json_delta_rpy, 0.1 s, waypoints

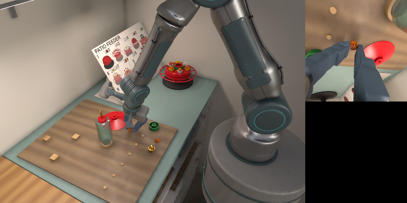R 485 91 43, 28 -18 -94, 95 15 26, 16. Base. Camera 64 645 694, 39 -69 -61, -88 -48 -1

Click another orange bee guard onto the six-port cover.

{"arm": {"position": {"x": -1.3, "y": -80.6, "z": 20.0}, "rotation": {"roll": 0.5, "pitch": 0.2, "yaw": 0.1}, "grip": 0.15}, "base": {"forward": 0.1, "left": 0.0, "turn_left": 0.0}}
